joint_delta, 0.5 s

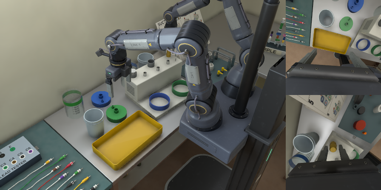R joints -25 42 -21 91 -8 53 73, 509 -139 183, 0 0 -100, -86 -51 0, 36. L joints 23 0 5 104 -20 71 -2, 351 379 317, 0 -1 -100, 17 -99 1, 110. Torso joints 579. Base. Camera -383 999 1121, 52 -54 -66, -72 -70 0

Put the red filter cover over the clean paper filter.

R507466527485474548394532 B500500500
